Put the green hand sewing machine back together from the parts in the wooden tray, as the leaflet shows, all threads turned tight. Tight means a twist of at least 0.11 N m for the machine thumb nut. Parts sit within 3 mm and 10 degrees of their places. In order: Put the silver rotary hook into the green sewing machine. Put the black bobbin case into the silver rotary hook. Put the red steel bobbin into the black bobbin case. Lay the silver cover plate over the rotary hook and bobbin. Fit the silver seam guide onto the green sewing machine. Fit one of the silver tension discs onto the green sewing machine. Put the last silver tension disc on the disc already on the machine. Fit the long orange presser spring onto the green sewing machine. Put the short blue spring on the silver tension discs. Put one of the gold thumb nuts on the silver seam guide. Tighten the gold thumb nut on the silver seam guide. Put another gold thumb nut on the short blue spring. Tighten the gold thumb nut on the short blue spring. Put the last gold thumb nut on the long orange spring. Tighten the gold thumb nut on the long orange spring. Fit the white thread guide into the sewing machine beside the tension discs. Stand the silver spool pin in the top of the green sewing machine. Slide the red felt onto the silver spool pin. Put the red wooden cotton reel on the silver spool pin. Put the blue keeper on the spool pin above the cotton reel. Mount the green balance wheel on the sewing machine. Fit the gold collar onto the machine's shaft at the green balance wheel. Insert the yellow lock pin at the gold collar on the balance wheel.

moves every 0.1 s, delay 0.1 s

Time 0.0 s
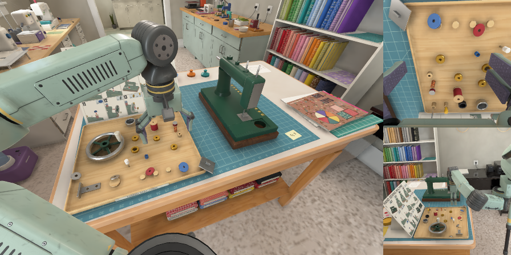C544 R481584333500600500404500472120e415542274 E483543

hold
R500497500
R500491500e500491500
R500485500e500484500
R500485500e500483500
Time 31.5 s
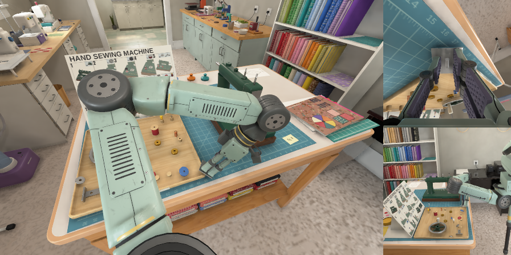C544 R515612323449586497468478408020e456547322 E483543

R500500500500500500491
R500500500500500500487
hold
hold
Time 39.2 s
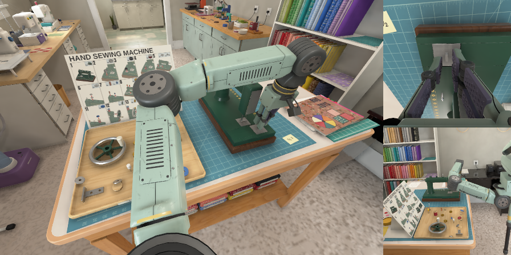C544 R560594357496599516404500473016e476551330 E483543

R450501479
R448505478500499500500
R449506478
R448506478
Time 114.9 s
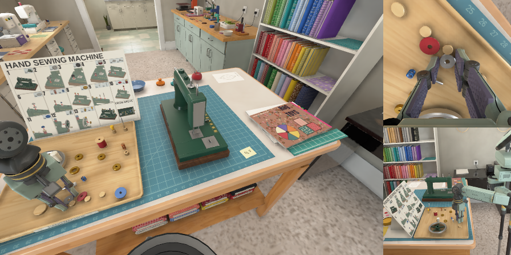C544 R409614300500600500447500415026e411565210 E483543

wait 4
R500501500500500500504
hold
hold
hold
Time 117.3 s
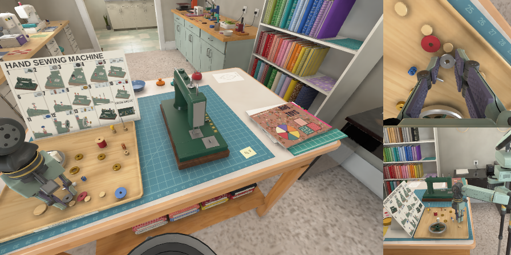C544 R409611300500600500449500414024e412563210 E483543

R511502492500482500500
R504503497500482500500
R501503500500484500500
R500502500500487500500
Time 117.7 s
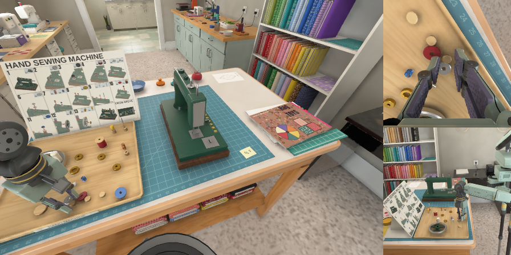C544 R413612297500600500473500404024e413561207 E483543

R499501500500493500500
R500501500
hold
R500500500500500500500
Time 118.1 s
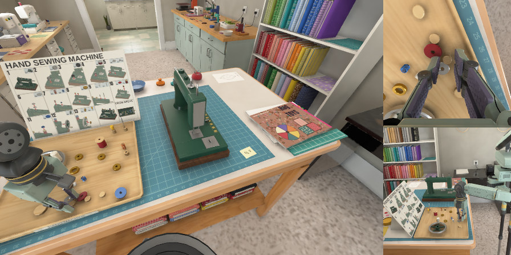C544 R413612297499600500482500402024e413560207 E483543

hold
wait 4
R498499502500505500510
R496498503500510500500
R495498503500512500500
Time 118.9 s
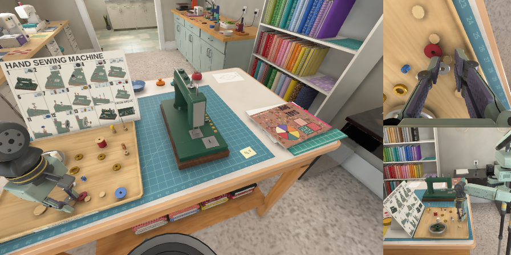C544 R413612298499600500477500403025e413561208 E483543

R495499503500512500500
R495500503500512500500
R495501504500512500500
R495502504500512500500
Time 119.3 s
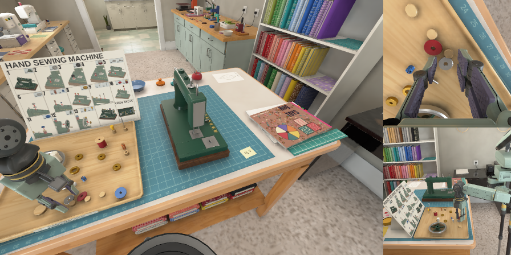C544 R410612299500600500459500409034e412563210 E483543

R496503503500511500500
R498504502500506500500
R499506500
R500505500
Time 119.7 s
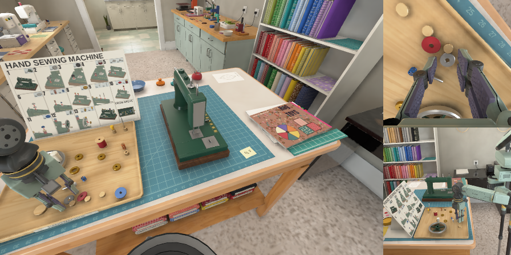C544 R409613300500600500448500415034e411565211 E483543

R500503500
hold
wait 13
R500501500500500500491
hold
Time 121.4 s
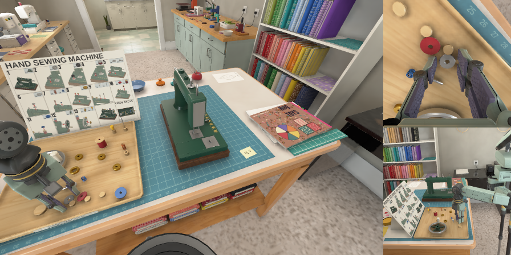C544 R409614300500600500448500415034e411565210 E483543

hold
hold
hold
hold
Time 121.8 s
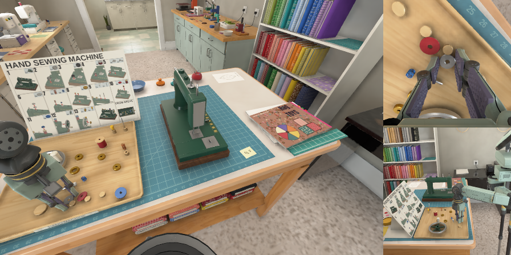C544 R409614300500600500448500415026e411565211 E483543

hold
hold
hold
hold
hold
R500503500
R500505500
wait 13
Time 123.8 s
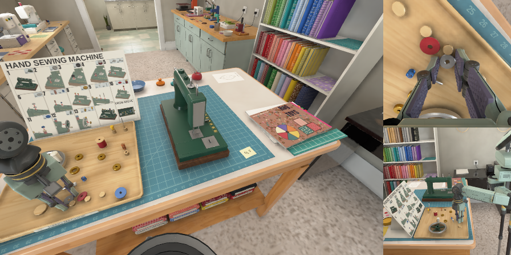C544 R409614300500600500448500415026e411565211 E483543

hold
hold
hold
hold
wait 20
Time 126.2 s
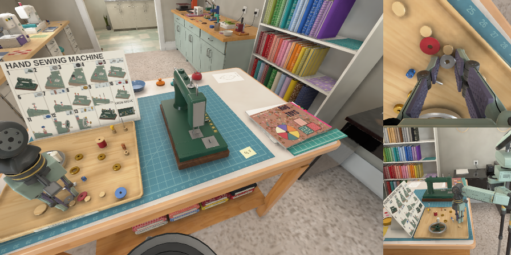C544 R409614300500600500448500415026e411565211 E483543

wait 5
R500502500
R500498500
R500492501
R500488500500499500500
R508493494500493500500
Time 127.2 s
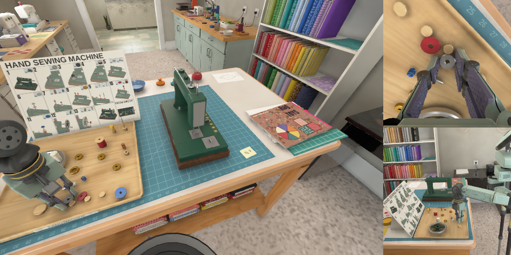C544 R409612300500600500448500415026e411564211 E483543

R515499489500486500500
R512502492500482500500
R503503497500482500500
R500503500500484500500
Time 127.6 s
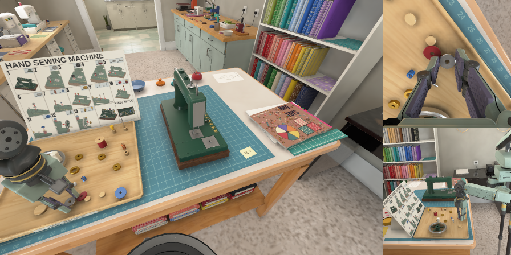C544 R413611297500600500468500405026e413562207 E483543

R500502500500486500500
R500501500
R500501500500498500500
hold
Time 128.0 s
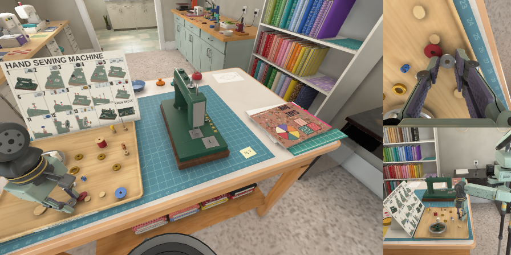C544 R413612297499600500483500401026e413561207 E483543

hold
hold
hold
hold
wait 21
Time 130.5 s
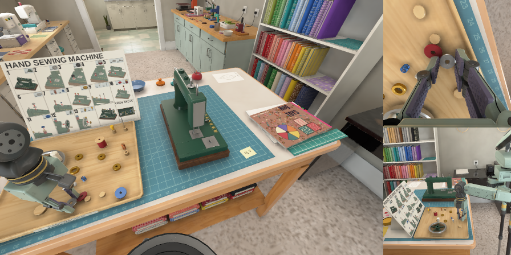C544 R413612297499600500483500401026e413561207 E483543

hold
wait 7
R500500500500500500506
hold
hold
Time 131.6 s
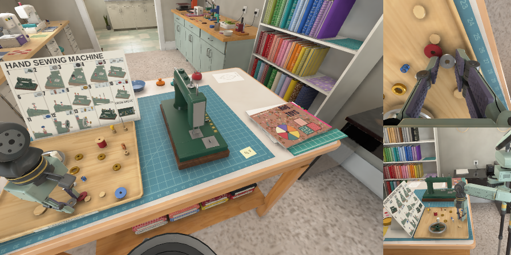C544 R413612297499600500483500401032e413561207 E483543

hold
hold
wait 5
R500500500500479500500
R500500500500460500500e505483499
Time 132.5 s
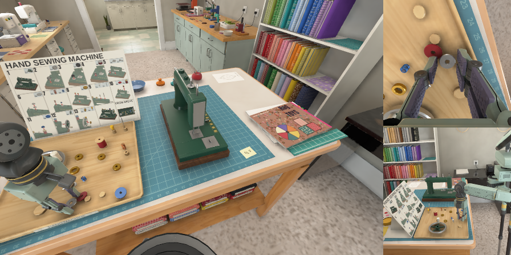C544 R413612297499600500487500401032e414560207 E483543

R500501500500465500500
R500501500500478500500
R500502500500485500500
R500502500500489500500
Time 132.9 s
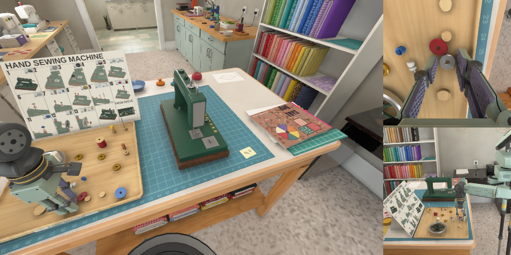C544 R413613297499600500534500406032e415555207 E483543

R500501500501494500500
hold
R500499500500500500500
hold
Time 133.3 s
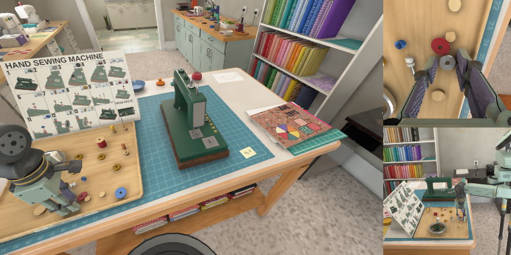C544 R413613297500600500541501409032e415555207 E483543

R500500500500500500490
hold
hold
hold
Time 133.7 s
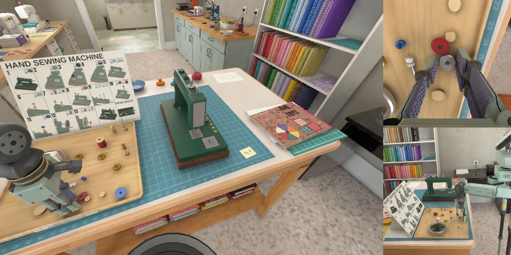C544 R413613297500600500541500409026e415555207 E483543

hold
hold
R500492500
R500486500
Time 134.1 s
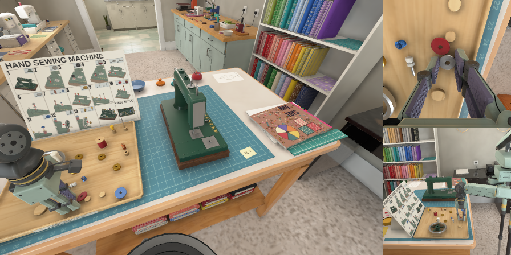C544 R413613297500600500541500409025e415554207 E483543

R500489500
hold
hold
hold
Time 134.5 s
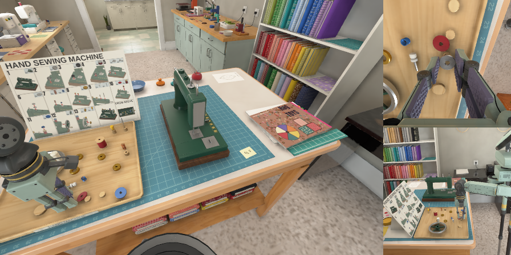C544 R413609297500600500541500409025e416553207 E483543

hold
hold
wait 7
R511491510501505500500
R524481520501509499500
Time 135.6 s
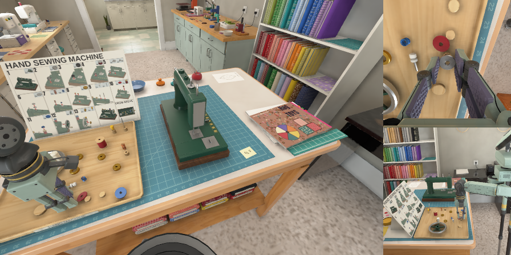C544 R415608299500600501538501408025e415553208 E483543

R532475526501512500500
R534473529502513500500
R535472530502514499500
R535472530501514500500
